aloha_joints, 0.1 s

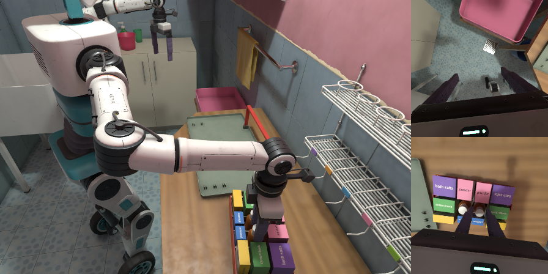R joints 94 113 -102 82 -91 82 11, 190 -704 98, 0 0 -100, -66 -75 0, 36. L joints 97 44 -87 85 -86 98 -138, 521 257 226, 0 0 -100, 0 -100 0, 128. Torso joints 386. Base. Camera -160 -888 687, 52 60 -61, 76 -65 2
[1.688, 0.761, -1.513, 1.484, -1.497, 1.715, -2.409, 1.00, 1.640, 1.975, -1.774, 1.433, -1.582, 1.433, 0.186, 0.28, 0.386, 0.000, 0.000, 0.000]

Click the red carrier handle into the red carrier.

[1.688, 0.761, -1.513, 1.484, -1.497, 1.715, -2.409, 1.00, 1.639, 1.976, -1.765, 1.435, -1.583, 1.440, 0.187, 0.28, 0.386, 0.000, 0.000, 0.000]
